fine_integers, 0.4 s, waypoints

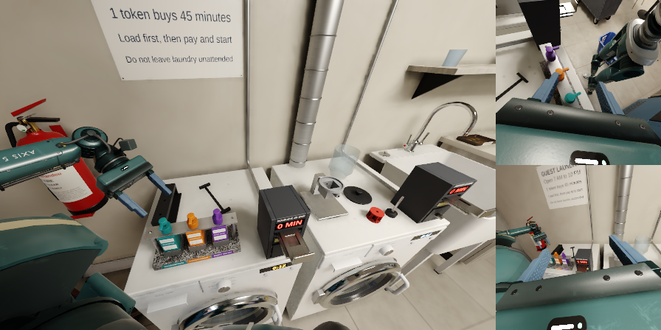R 250 -241 536, 59 80 -7, 81 -59 6, 110. L 283 388 270, 3 -73 -68, -100 -5 1, 70. Base. Head 25 34. Camera 109 37 596, 75 35 -56, 42 -91 0
24967,-24123,53649,-17132,-9359,-16500,11000,28328,38802,27000,17823,-16956,7653,7045,0,0,0,4347,6002

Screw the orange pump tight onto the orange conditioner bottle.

24996,-24125,53533,-17139,-9358,-16499,11000,27894,39261,27400,18275,-16163,8286,7045,-46,-36,-2,4324,5998
